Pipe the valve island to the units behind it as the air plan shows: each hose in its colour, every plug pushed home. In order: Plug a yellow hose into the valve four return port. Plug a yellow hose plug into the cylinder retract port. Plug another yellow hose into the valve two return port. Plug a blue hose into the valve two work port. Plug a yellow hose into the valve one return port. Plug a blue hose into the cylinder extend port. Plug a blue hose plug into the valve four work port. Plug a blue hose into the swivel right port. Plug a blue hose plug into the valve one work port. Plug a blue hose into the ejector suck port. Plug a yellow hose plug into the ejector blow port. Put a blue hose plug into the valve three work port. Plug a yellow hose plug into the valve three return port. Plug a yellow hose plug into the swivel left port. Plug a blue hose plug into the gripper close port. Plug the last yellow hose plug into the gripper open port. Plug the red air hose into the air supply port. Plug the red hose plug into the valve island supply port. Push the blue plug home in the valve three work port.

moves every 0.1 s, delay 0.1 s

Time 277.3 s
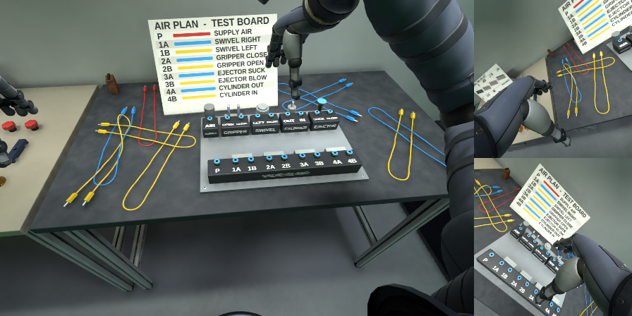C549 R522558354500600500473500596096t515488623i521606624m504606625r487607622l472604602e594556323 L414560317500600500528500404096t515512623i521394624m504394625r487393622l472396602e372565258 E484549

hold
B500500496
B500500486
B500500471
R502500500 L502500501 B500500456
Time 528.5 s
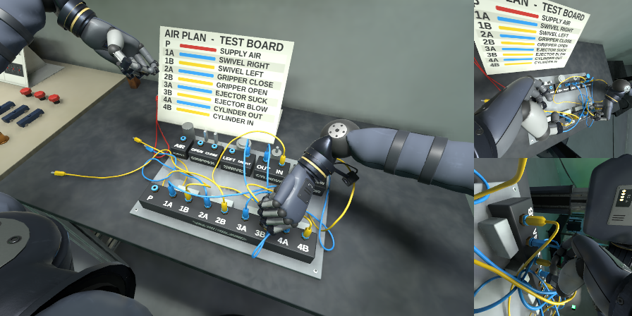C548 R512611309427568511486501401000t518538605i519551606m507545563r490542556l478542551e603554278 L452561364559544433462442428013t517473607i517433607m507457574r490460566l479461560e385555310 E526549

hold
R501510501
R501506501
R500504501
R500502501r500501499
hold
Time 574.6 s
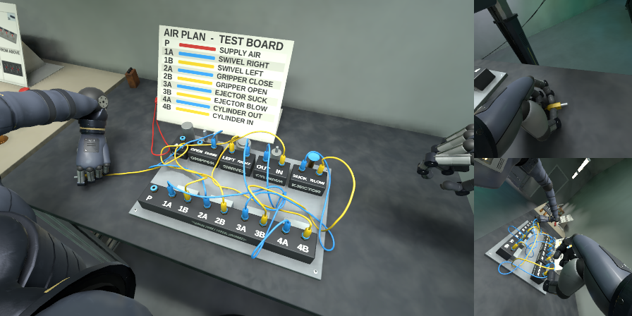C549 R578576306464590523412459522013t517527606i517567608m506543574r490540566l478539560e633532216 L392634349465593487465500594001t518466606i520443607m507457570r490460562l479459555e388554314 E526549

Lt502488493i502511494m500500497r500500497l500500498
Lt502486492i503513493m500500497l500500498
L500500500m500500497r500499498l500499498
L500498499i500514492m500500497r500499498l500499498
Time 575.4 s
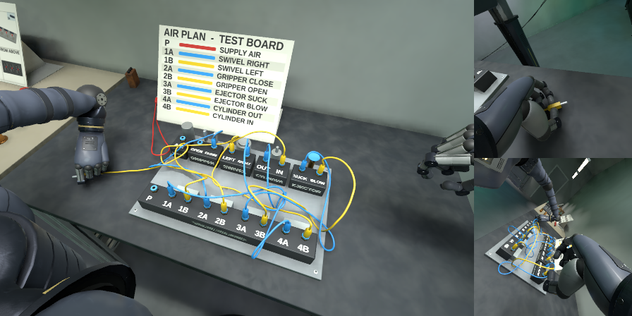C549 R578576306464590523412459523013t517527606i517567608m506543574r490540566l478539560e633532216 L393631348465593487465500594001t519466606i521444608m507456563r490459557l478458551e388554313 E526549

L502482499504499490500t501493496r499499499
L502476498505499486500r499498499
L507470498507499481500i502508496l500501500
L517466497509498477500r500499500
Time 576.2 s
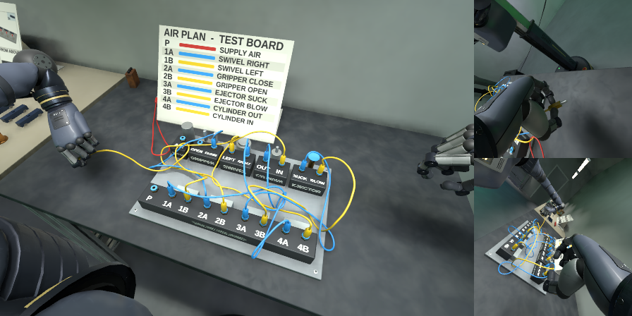C549 R578576306464590523412459522013t517527606i517567608m506543574r490540566l478539560e633532216 L408608347518598510459499591001t519466606i523444608m507455562r490457556l478458550e376553293 E526549

L549472495512493474500t501483490i498516488
L551473496512492476500t502484490
L552474498512492478500i503516489
L553476499512491480500e497511484
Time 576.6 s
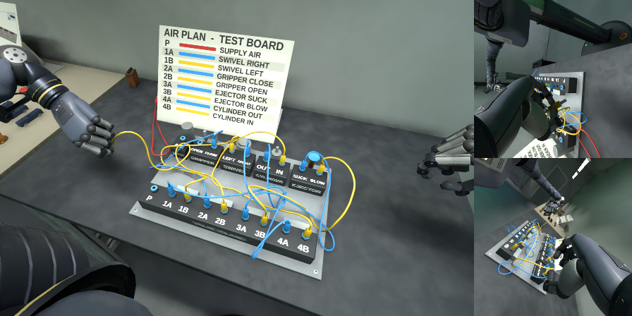C549 R578576306464590523412459522013t517527606i517567608m506543574r490540566l478539560e633532216 L430595346549582530449499586001t519465606i519444608m507455562r490457556l478458550e372558283 E526549

L554479504512490481500e499512490
L554482511512489481500
L551488522513488483500
L548495532513488484500
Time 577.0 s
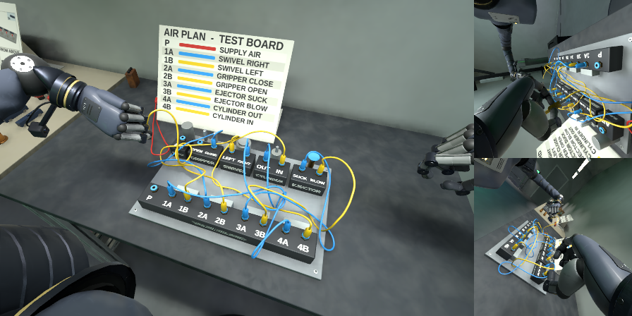C549 R578576306464590523412459522013t517527606i517567608m506543574r490540566l478539560e633532216 L454585350562559551437500577001t519465606i519444608m507455562r490457556l478458550e371562279 E526549

L543505538513488486500
L537516540512489488500
L528528533510491491500
L517538521506493495500
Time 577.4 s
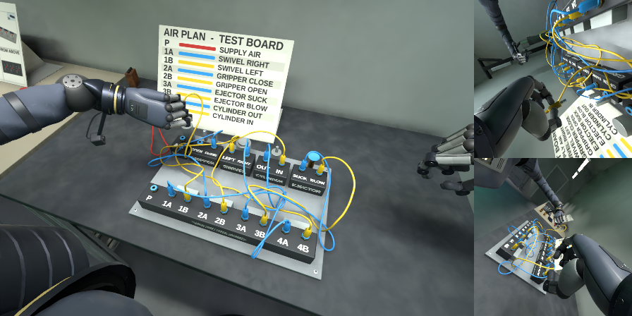C549 R578576306464590523412459522013t517527606i517567608m506543574r490540566l478539560e633532216 L471588366562536570425500566001t519465606i519444608m507455562r490457556l478458550e374559288 E526549

L508541511503496498500
L503536505502498499500
L501528503
L500520502t501488494i503513492
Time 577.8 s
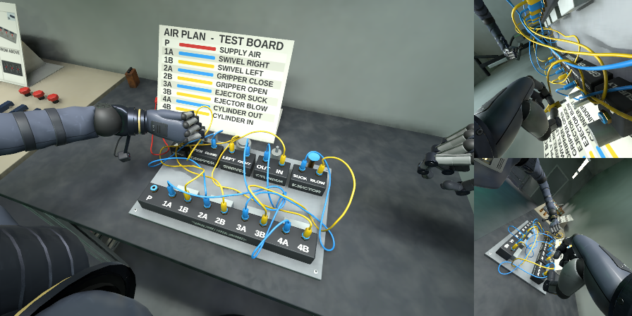C549 R578576306464590523412459522013t517527606i517567608m506543574r490540566l478539560e633532216 L475603371559531574422500562001t519465606i519444608m507455562r490457556l478458550e378555298 E526549

L500512501t499490495i502511494r500500499l500499500
L500505500500499500500t499492496i502510495
Ll501500500
L500500499t500491496
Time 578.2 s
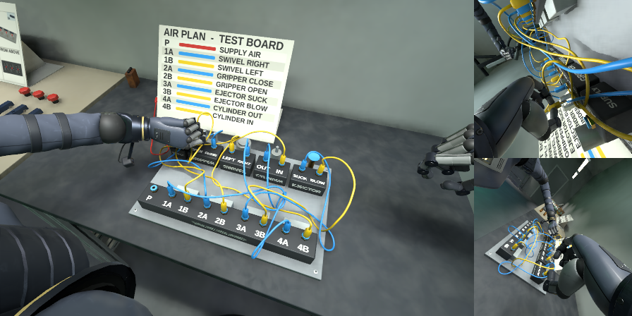C549 R578576306464590523412459523013t517527606i517567608m506543574r490540566l478539560e633532216 L475607371559531575421500562001t519466606i518444608m507455562r490457555l477458550e379554301 E526549

hold
hold
L501504500502500501500
L502507500503501502500
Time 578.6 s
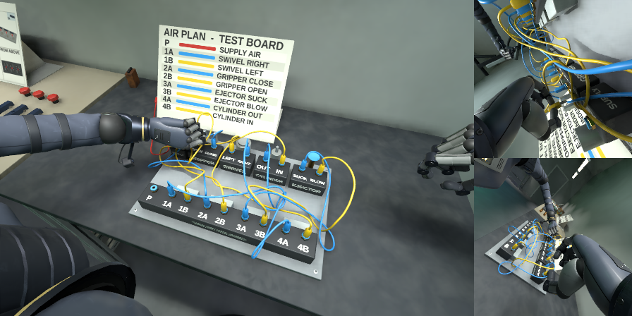C549 R578576306464590523412459523013t517527606i517567608m506543574r490540566l478539560e633532216 L475607371559531575421500562001t519466606i519444609m507455562r490457555l478458550e379554301 E526549

L501507500502500502500
L500505500501500501500
L500505499
L500506499
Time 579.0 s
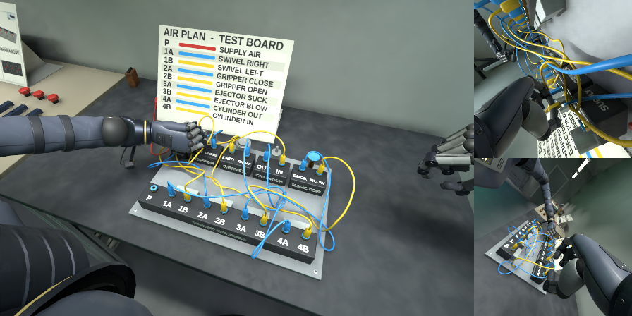C549 R578576306464590523412459522013t517527606i517567608m506543574r490540566l478539560e633532216 L475610371558530576422497562001t519466606i519444609m507455562r490457555l478458550e380553302 E526549

L500505499
L499503499t500490495i502511494r500500501
L499502499t501488494i502513493
Lt502486493i503514491
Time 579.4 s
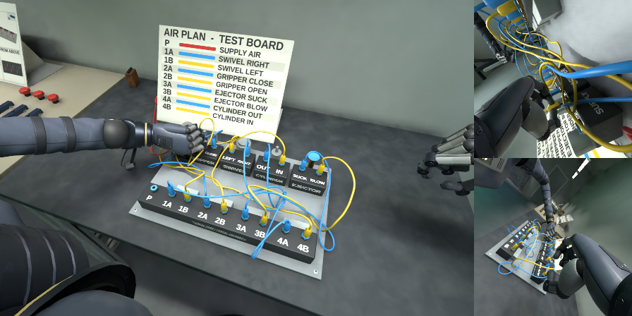C549 R578576306464590523412459522013t517527606i517567608m506543574r490540566l478539560e633532216 L475611371559529576422496562001t517466606i518444609m507455562r490457555l478458550e380553303 E526549

Lt502484491i503516489
Lt502482490i502518487
Lt503480489i504519486
hold
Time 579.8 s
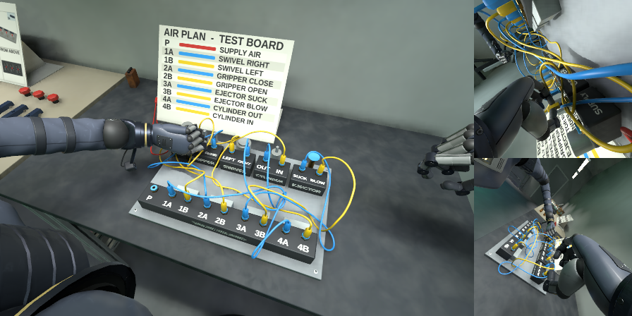C549 R578576306464590523412459522013t517527606i517567608m506543574r490540566l478539560e633532216 L475611371558530576422496562001t516465606i518444609m507455562r490457556l478458550e381553303 E526549

Lt503480488
L500502499497500502500
L500503500494500504500
L500505500493499505500
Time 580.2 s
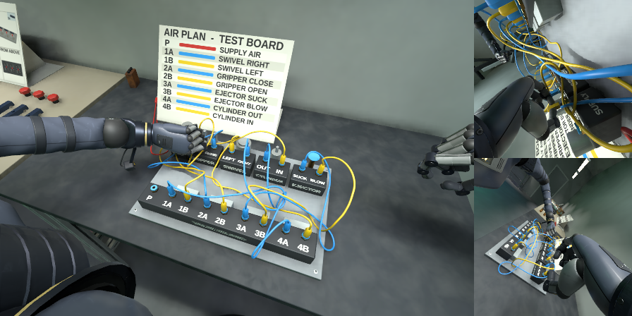C549 R578576306464590523412459522013t517527606i517567608m506543574r490540566l478539560e633532216 L475612371558533575422497562001t516465607i518444610m507455562r490457556l478458550e380553303 E526549

L500507500493499506500
L499509500493500505500
L499511500494500504500
L499512500
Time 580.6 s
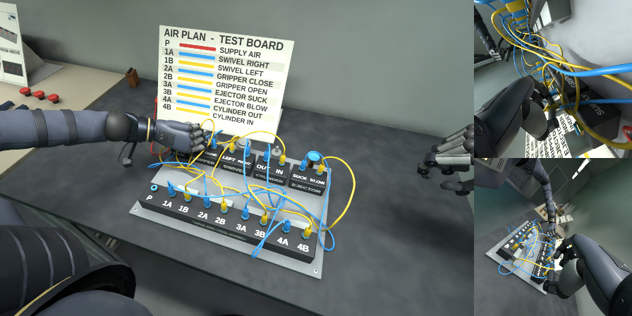C548 R578576306464590523412459522013t517527606i517567608m506543574r490540566l478539560e633532217 L475613372555543572422497562000t514465606i518444610m507455562r490457556l478458550e381552305 E526549

L499512500e501502502
L499512500e500503502
Le501503501
hold
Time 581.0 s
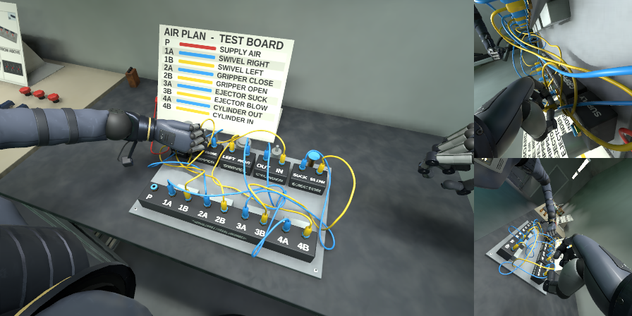C548 R578575306464590523412459522013t517527606i517567608m506543574r490540566l478539560e633532217 L475613372555544571422497562000t511464605i518444610m507455562r490457556l478458550e382552305 E526549

hold
hold
L499506500t508483492i504518487m500500501l500500501
L499503500t507491497i502509493m500501505r500501502l500500503
L499502501t505501501i500498497m500502508r500501505l501502507
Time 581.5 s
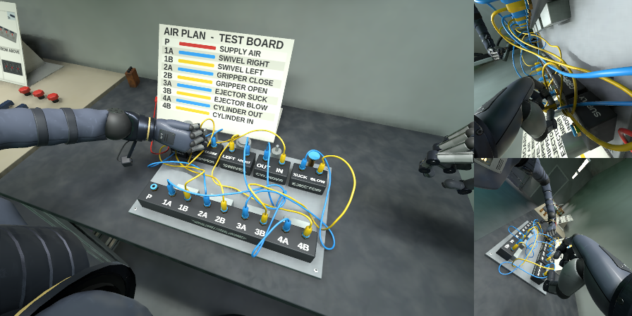C549 R578575306464590523412459522013t517527606i517567608m506543574r490540566l478539560e633532217 L475613371554545571422497562000t512464605i518444610m507455563r490457556l478458551e381552305 E526549

L499500501t505504502i500494498m500500506r500502506l501502505
L500492501499500499500t504505502i499494498m500500503l500501503
L502483502498500498500t503505502i499495500m500500502r500500502l500500502
L501482502t501501500i500498500m500500502r500500502
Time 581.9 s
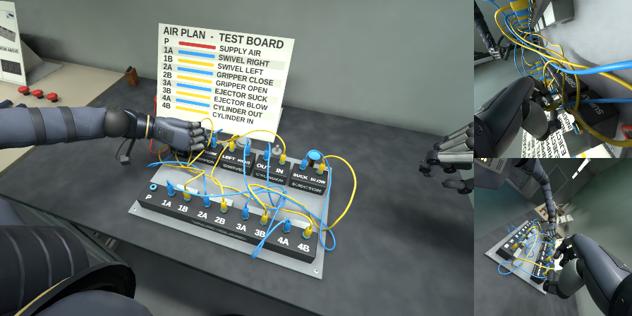C549 R578575306464590523412459523013t517527606i517567608m506543574r490540566l478539560e633532216 L475611371555546570422498562007t517469607i518438607m507456570r490459562l478460557e381552303 E526549

L500487501499500499500m500500504r500500502l500500502
L500493501t499499499i500501500r500500502
Lr500500502
Ll501501501
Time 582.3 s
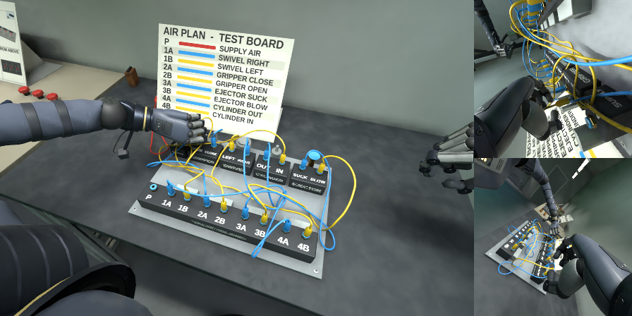C549 R578575306464590523412459522013t517527606i517567608m506543574r490540566l478539560e633532216 L475606372555546570422500562007t518469607i518437607m507456574r490459565l478460559e380552302 E526549

Lr500501501
Lt500496500i500504500
Lt500495500
Li501505500
Li501505500
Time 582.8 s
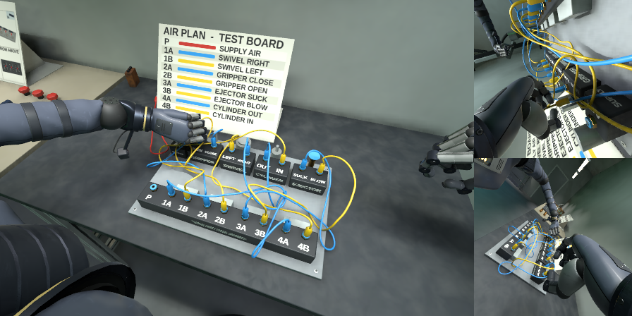C549 R578575306464590523412459522013t517527606i517567608m506543574r490540566l478539560e633532216 L475606372555546570422500562002t517465607i518440608m507456574r490460566l479461560e380552302 E526549

Li501505500
Lt500499500i500505500
Lt500498500i500505500
Lt500497500i500505500
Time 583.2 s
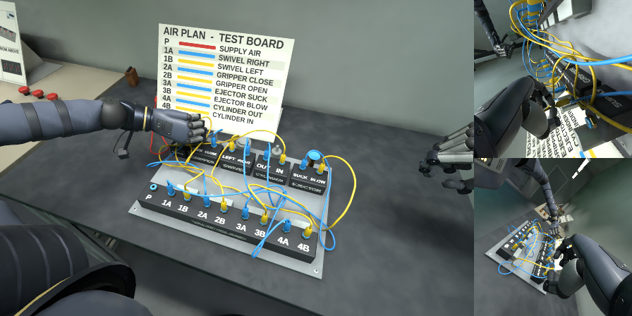C549 R578575306464590523412459522013t517527606i517567608m506543574r490540566l478539560e633532216 L475606372555546570422500562000t517463607i519446608m507456574r490460566l479461560e380552302 E526549

Lt500496500i501505499
Lt500495499i501505498
Lt500497499i500501499
Lt501494496i501506496m500500499r500500499l500500499
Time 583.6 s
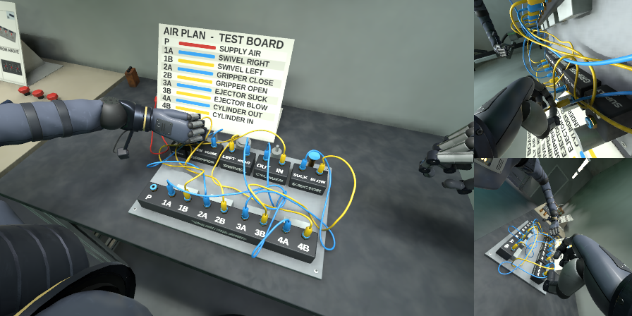C549 R578575306464590523412459522013t517527606i517567608m506543574r490540566l478539560e633532216 L475606372555546570422500562000t517462608i519448609m507456574r490460566l479461560e380552302 E526549

Lt501490494i502510493m500500497r500500497l500500497
L500503500l501500497
L500506500t501491495m500500497r500500497
L500509500t501490494m500500497r500500497l501499497
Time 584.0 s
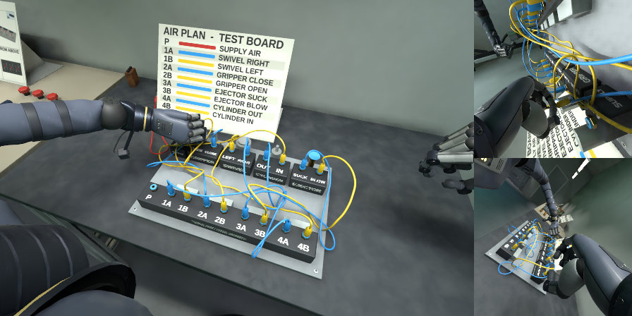C549 R578575306464590523412459522013t517527606i517567608m506543574r490540566l478539560e633532216 L475607372555546570422500562000t518461607i519448608m507456571r490460563l479461557e380552302 E526549

L499512500t501489493i502512492m500500497
L498514501t502487492i503513491m500500497r500500497l500500498
L498515501t502485491i503515490m500500497r500500497l500500498
L497515501t503484490i504516489m500500497l500500498
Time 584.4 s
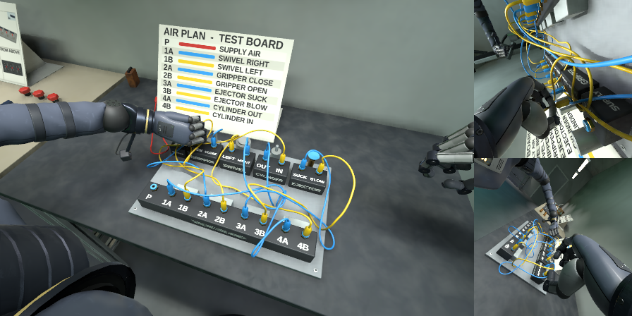C548 R578575306464590523412459522013t517527606i517567608m506543574r490540566l478539560e633532217 L475608372556545570422500562000t517461606i519448607m507456567r490460560l479460554e381552304 E526549

L500502503500500500500t503482489i504518488m500500497r500499498l500499498
Lm500500497
Lm500499498r499499499l500499499
Lr499499499l500499499
